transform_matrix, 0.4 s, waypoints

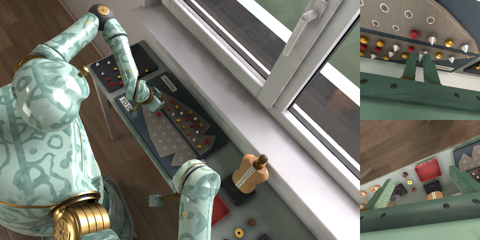R 342 -298 1094, 0 0 -100, 0 100 0, 110. L 470 167 850, 48 11 -87, -19 98 2, 15. Base. Camera 202 -416 1847, 27 42 -87, 90 -44 7
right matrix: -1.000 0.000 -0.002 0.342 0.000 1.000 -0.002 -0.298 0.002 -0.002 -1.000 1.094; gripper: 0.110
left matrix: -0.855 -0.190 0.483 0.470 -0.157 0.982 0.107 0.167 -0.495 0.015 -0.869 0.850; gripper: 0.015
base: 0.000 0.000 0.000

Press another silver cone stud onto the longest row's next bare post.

right matrix: -1.000 0.000 -0.001 0.342 0.000 1.000 0.000 -0.298 0.001 0.000 -1.000 1.094
left matrix: -0.857 -0.183 0.483 0.466 -0.155 0.983 0.097 0.113 -0.492 0.008 -0.870 0.837; gripper: 0.000
